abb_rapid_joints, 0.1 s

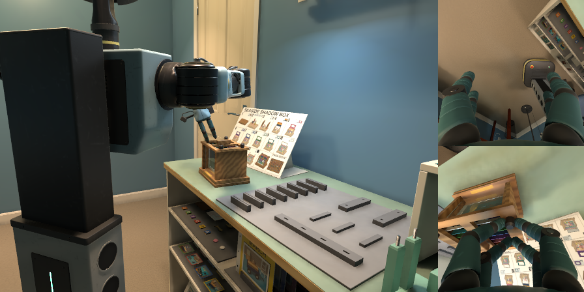R joints 92 8 -95 68 75 -98 31, 564 -74 984, 17 -33 -93, 89 46 0, 11, tips 18 -15 130, 19 12 130, -19 7 131, -19 -4 131. L joints -2 103 22 106 109 -104 111, 384 423 1132, 0 0 -100, 0 -100 0, 112, tips 19 66 131, 19 -66 131, -19 -66 131, -19 66 131. Torso joints 711. Base. Camera -537 -507 1203, 92 33 -21, 34 -94 2
T_ROB_R: MoveAbsJ [92.0,8.5,-94.9,67.6,75.1,-97.9,31.1], vmax, fine, tool0;
T_ROB_R: g_MoveTo 10.8;
T_ROB_R: Set_thumb [18.4,-14.9,130.4];
T_ROB_R: Set_index [18.6,12.1,130.3];
T_ROB_R: Set_middle [-18.6,7.4,130.8];
T_ROB_R: Set_ring [-18.6,-4.1,130.9];
T_ROB_L: MoveAbsJ [-2.5,103.3,21.7,105.9,108.6,-104.0,111.0], vmax, fine, tool0;
T_ROB_L: g_MoveTo 111.7;
T_ROB_L: Set_thumb [18.6,66.1,131.1];
T_ROB_L: Set_index [18.6,-66.1,131.0];
T_ROB_L: Set_middle [-18.6,-66.1,131.0];
T_ROB_L: Set_ring [-18.6,66.1,131.0];
Set_torso [711.1];
Set_base [0.0,0.0,0.0];

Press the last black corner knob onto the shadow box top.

T_ROB_R: MoveAbsJ [91.8,8.2,-95.0,67.1,75.1,-97.9,30.9], vmax, fine, tool0;
T_ROB_R: g_MoveTo 0.0;
T_ROB_R: Set_thumb [18.4,-5.9,127.4];
T_ROB_R: Set_index [18.6,-1.9,124.3];
T_ROB_R: Set_middle [-18.6,-7.6,123.8];
T_ROB_R: Set_ring [-18.6,10.9,122.9];
T_ROB_L: MoveAbsJ [-2.9,103.8,21.8,105.6,108.8,-103.7,110.9], vmax, fine, tool0;
